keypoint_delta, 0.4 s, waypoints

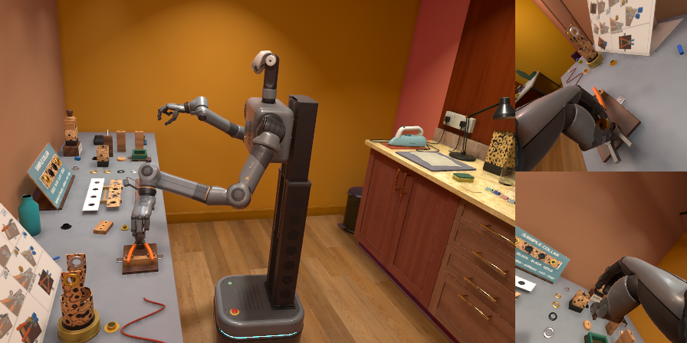R -463 500 2037, -58 82 -1, -82 -58 0, 26, tips 16 25 124, 25 68 124, 6 68 124, -13 40 66. L -372 735 1250, 0 100 -1, -5 1 100, 18, tips 17 -29 123, 25 -63 124, 6 -65 124, -13 -40 63. Base. Camera 809, 3 34 94, 100 -9 0

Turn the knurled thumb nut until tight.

R500500500497497500504502500t500500500i500499500m500500500r500500499 L501502500514500484485500520t502485496i499507498m500508497r500500496
